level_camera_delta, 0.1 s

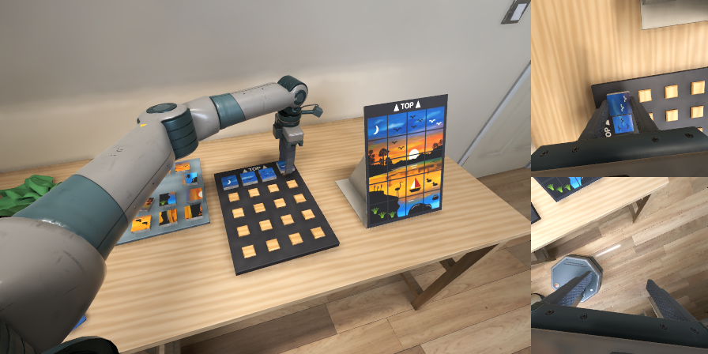R 537 337 99, 0 100 0, 96 0 -29, 128. L 68 556 636, 0 100 0, 28 0 -96, 50. Base. Head 17 44. Camera 611, 0 70 72, 100 0 0

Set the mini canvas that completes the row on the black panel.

R500500500500500500500 L500515501500498500494 B500500500
